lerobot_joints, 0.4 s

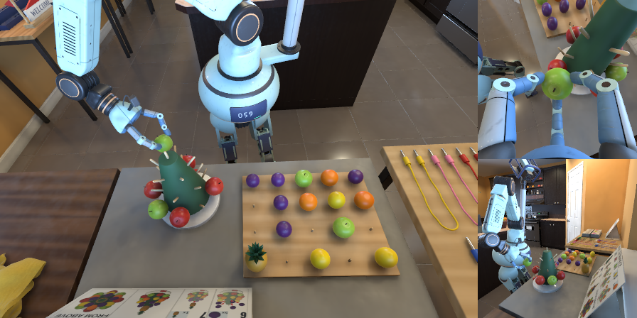R joints 75 40 108 42 73 -44, 205 -317 921, 41 60 -69, 55 -77 -33, 45, tips 0 -31 146, 26 15 146, -27 15 146. Torso joints 278. Base. Camera 721 -167 1426, -60 10 -80, 25 97 -7
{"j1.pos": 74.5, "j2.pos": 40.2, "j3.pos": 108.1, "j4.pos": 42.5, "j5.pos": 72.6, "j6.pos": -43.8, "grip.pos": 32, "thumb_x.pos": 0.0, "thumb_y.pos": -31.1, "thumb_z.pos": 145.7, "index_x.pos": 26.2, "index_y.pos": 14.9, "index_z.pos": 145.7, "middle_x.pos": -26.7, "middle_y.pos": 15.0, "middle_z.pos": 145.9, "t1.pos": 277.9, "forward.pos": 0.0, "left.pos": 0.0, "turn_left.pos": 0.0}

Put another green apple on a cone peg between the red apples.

{"j1.pos": 75.2, "j2.pos": 52.7, "j3.pos": 98.6, "j4.pos": 49.5, "j5.pos": 76.5, "j6.pos": -50.2, "grip.pos": 21, "thumb_x.pos": 0.0, "thumb_y.pos": -14.0, "thumb_z.pos": 139.6, "index_x.pos": 6.2, "index_y.pos": 2.9, "index_z.pos": 136.7, "middle_x.pos": -5.7, "middle_y.pos": 2.8, "middle_z.pos": 136.7, "t1.pos": 278.0, "forward.pos": 0.0, "left.pos": 0.1, "turn_left.pos": 0.0}
